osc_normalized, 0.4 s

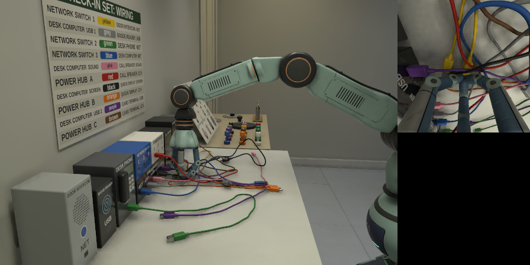R 627 47 18, -1 14 -99, -86 50 8, 0, tips 0 -10 145, 6 9 145, -2 1 141. Base. Camera 394 1000 381, 18 -96 -22, -98 -19 -1

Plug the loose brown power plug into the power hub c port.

[0.001, 0.023, 0.034, 0.000, 0.000, 0.000, 1.00, 0.000, -0.001, 0.004, 0.005, 0.006, 0.006, -0.004, 0.002, 0.011, 0.000, 0.000, 0.000]
